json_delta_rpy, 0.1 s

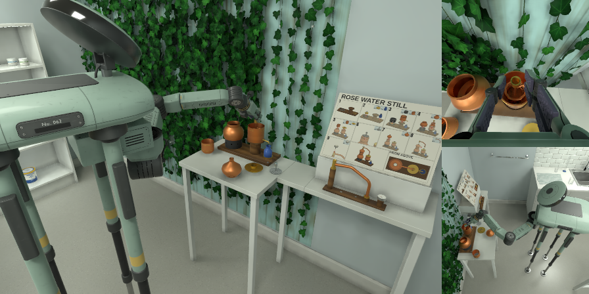R 894 181 232, 73 25 -64, 32 -95 0, 36. Base. Camera -50 -824 724, 52 73 -44, 81 -59 -2

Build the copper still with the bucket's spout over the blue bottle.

{"arm": {"position": {"x": -13.5, "y": 8.5, "z": -0.3}, "rotation": {"roll": 0.0, "pitch": -0.1, "yaw": 1.0}}}
